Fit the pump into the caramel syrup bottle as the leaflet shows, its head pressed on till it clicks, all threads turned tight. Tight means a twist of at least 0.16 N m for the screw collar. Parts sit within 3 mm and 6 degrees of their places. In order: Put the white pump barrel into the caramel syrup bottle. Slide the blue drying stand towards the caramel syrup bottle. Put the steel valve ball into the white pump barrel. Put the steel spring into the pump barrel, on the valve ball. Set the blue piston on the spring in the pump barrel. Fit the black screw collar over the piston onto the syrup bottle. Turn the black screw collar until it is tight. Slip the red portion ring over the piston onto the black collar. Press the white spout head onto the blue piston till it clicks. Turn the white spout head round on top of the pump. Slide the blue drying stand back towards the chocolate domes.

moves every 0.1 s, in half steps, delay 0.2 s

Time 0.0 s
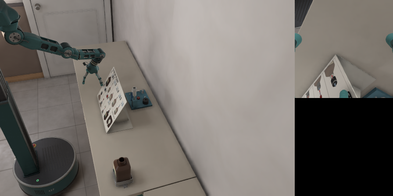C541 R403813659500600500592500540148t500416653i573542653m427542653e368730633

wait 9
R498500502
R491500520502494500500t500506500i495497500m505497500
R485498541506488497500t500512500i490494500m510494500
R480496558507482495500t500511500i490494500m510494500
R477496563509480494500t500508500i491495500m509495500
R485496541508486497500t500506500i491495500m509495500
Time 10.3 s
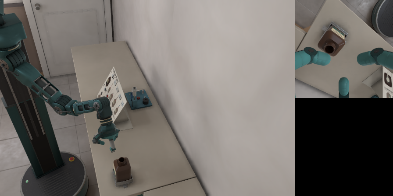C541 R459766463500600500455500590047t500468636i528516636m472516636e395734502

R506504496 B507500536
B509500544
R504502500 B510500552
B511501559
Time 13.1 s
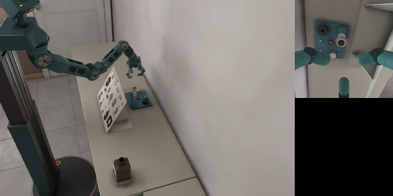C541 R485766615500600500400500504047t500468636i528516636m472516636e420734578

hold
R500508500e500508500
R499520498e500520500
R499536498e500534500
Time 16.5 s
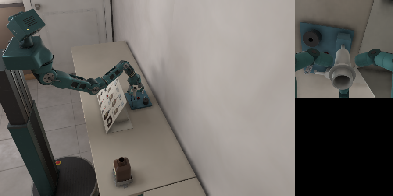C541 R485804617500600500400500504037t500473636i523513637m477513637e418763578

Rt500503500i496497500m504497500
Rt500503500i496497500m504497500
Rt500503500i496497500m504497500
Rt500501500i498499500m502499500
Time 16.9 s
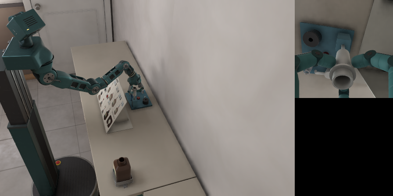C541 R485804617500600500400500504026t500478636i518510637m482510637e418763578

Rt500501499i497498498m503498498
Rt500503497i494497495m506497495
Rt500505496i492495494m508495494
Ri493496495m507496495
Rt500504498
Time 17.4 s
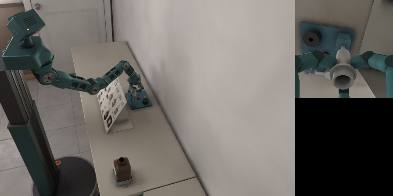C541 R485804617500600500400500504022t500479636i516509636m484509636e418763578

hold
hold
R500472500
R500442500
R500416500
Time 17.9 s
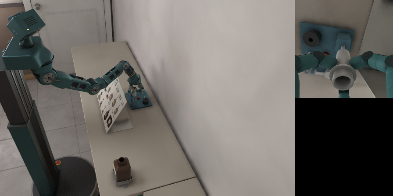C541 R485804617500600500400500505021t500480635i516509636m484509636e418763578

R502406495
R513416471500504500500
R526438445498510501500
R540464422498514501500
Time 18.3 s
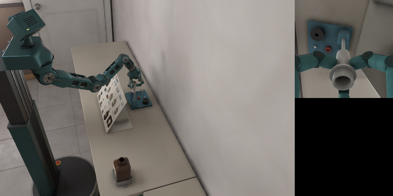C541 R486786616500600500400500505021t500480635i516509636m484509636e422757580

R544484409500516500500
R544494404501516502500
R544494404500516500500
R542494404500518500500
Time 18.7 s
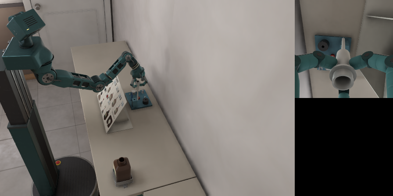C541 R495779596500600500401500517021t500480635i516509636m484509636e429756571

R536492402500518500500
R529488401497516499500
R525486401497516499500
R519486399500516500500
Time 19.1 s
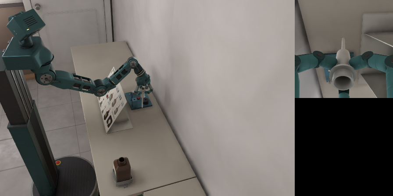C541 R502778578500600500404500528021t500480635i516509636m484509636e434755561

R514484397500516500500
R508482398500516500500
R503480398500516500500
R499478398500518500500
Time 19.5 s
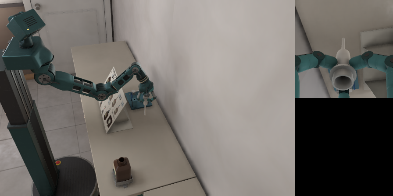C541 R506775556500600500408500539021t500480635i516509636m484509636e437755550

R497478399497518499500
R494480398497516499500
R491480397500516500500
R487480397500516500500
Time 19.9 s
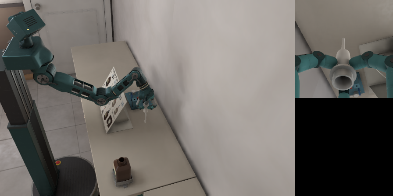C541 R506770534500600499414501551021t500480635i516509636m484509636e439754539

R482482400498516501500
R474484402498518501500
R470486403500518500500
R464488404500518500500
